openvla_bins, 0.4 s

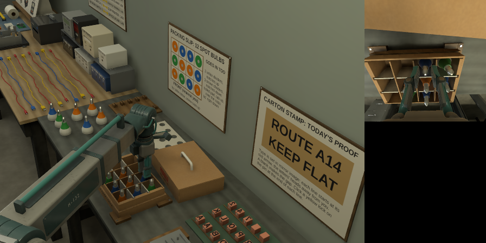R -134 176 1561, -2 86 52, 53 45 -72, 28. Base. Camera 1868, 2 -85 -52

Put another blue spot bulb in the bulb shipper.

110 84 132 128 128 128 73 128 128 128
